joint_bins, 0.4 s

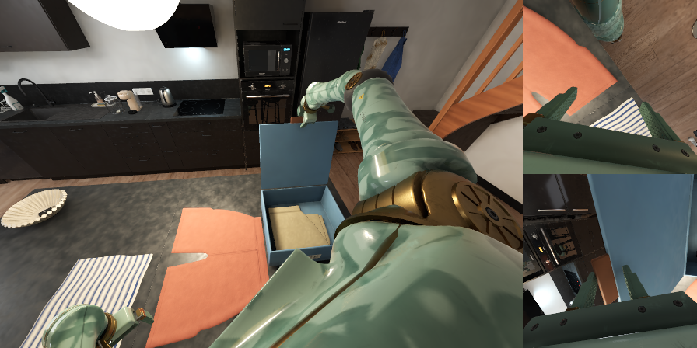R joints -67 122 13 41 151 -33 -78, 498 -766 529, 48 -40 -78, -61 49 -62, 45. L joints 8 2 -15 88 44 -117 55, 374 172 224, 0 0 -100, 0 100 0, 110. Torso joints 769. Base. Head -45 42. Camera 69 -59 903, 53 -52 -67, -71 -71 0

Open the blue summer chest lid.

150 128 96 160 100 176 144 121 128 128 128 128 128 128 128 255 128 128 128 128 128 128
